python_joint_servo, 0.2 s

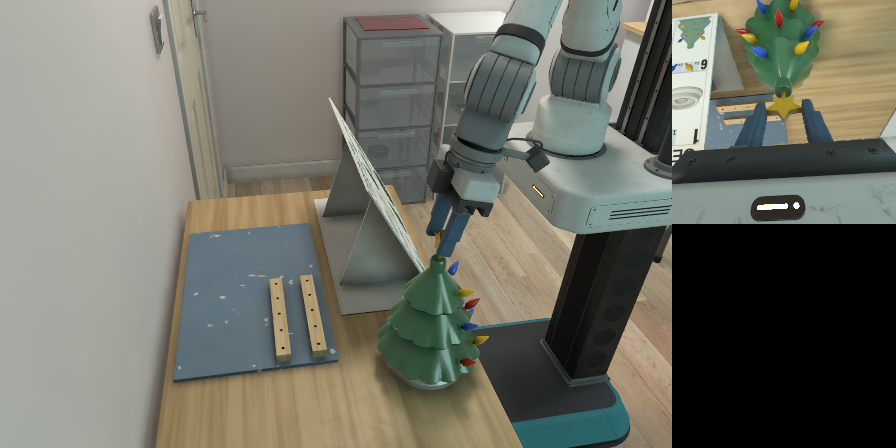R joints -45 29 103 -15 40 57, 479 374 1054, 23 0 -97, 2 100 0, 40. Torso joints 586. Base. Camera 732 964 1494, -14 -82 -56, -99 17 0
arm.servo_j([-0.793, 0.499, 1.800, -0.257, 0.702, 1.003])
arm.gripper.move(0.040)
torso.move(0.586)
base.move(0.000, 0.000, 0.000)

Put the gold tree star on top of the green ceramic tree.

arm.servo_j([-0.793, 0.508, 1.807, -0.262, 0.685, 1.010])
arm.gripper.move(0.001)
